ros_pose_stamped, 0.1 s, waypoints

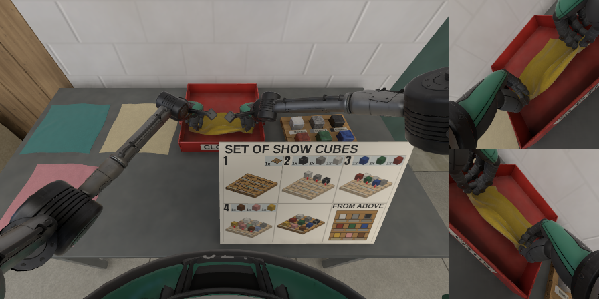R 583 -80 43, 1 -2 -100, 97 26 0, 0, tips 15 42 123, 21 56 125, 4 56 124, -13 52 122, -28 54 110. L 585 98 46, 0 1 -100, -97 24 0, 0, tips 15 -42 123, 21 -57 125, 4 -56 125, -13 -51 122, -27 -54 109. Base. Head 0 54. Camera 79 0 620, 58 0 -82, 0 -100 0
right_pose: {position: {x: 0.5829, y: -0.0796, z: 0.0430}, orientation: {x: 0.609, y: 0.793, z: -0.007, w: 0.010}}
right_gripper: {position: 0.0000}
right_thumb: {thumb_x: 0.0153, thumb_y: 0.0422, thumb_z: 0.1226}
right_index: {index_x: 0.0214, index_y: 0.0562, index_z: 0.1248}
right_middle: {middle_x: 0.0036, middle_y: 0.0555, middle_z: 0.1243}
right_ring: {ring_x: -0.0127, ring_y: 0.0521, ring_z: 0.1218}
right_little: {little_x: -0.0275, little_y: 0.0539, little_z: 0.1096}
left_pose: {position: {x: 0.5847, y: 0.0978, z: 0.0461}, orientation: {x: -0.614, y: 0.789, z: 0.003, w: 0.001}}
left_gripper: {position: 0.0000}
left_thumb: {thumb_x: 0.0152, thumb_y: -0.0419, thumb_z: 0.1231}
left_index: {index_x: 0.0206, index_y: -0.0566, index_z: 0.1253}
left_middle: {middle_x: 0.0042, middle_y: -0.0563, middle_z: 0.1246}
left_ring: {ring_x: -0.0125, ring_y: -0.0513, ring_z: 0.1219}
left_little: {little_x: -0.0273, little_y: -0.0538, little_z: 0.1092}
base: {forward: 0.0000, left: 0.0000, turn_left: 0.000}
head: {pan: -0.001, tilt: 0.942}

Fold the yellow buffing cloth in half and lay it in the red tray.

right_pose: {position: {x: 0.5694, y: -0.0794, z: 0.0282}, orientation: {x: 0.608, y: 0.793, z: -0.029, w: -0.019}}
right_thumb: {thumb_x: 0.0156, thumb_y: 0.0450, thumb_z: 0.1216}
right_index: {index_x: 0.0210, index_y: 0.0536, index_z: 0.1236}
right_middle: {middle_x: 0.0036, middle_y: 0.0546, middle_z: 0.1239}
right_ring: {ring_x: -0.0127, ring_y: 0.0520, ring_z: 0.1218}
right_little: {little_x: -0.0275, little_y: 0.0538, little_z: 0.1096}
left_pose: {position: {x: 0.5728, y: 0.0965, z: 0.0299}, orientation: {x: -0.611, y: 0.790, z: 0.025, w: -0.028}}
left_gripper: {position: 0.0005}
left_thumb: {thumb_x: 0.0154, thumb_y: -0.0452, thumb_z: 0.1219}
left_index: {index_x: 0.0209, index_y: -0.0535, index_z: 0.1237}
left_middle: {middle_x: 0.0044, middle_y: -0.0552, middle_z: 0.1239}
left_ring: {ring_x: -0.0125, ring_y: -0.0522, ring_z: 0.1219}
left_little: {little_x: -0.0272, little_y: -0.0538, little_z: 0.1092}
base: {forward: -0.0002, left: 0.0008, turn_left: 0.000}
head: {pan: -0.004, tilt: 0.940}
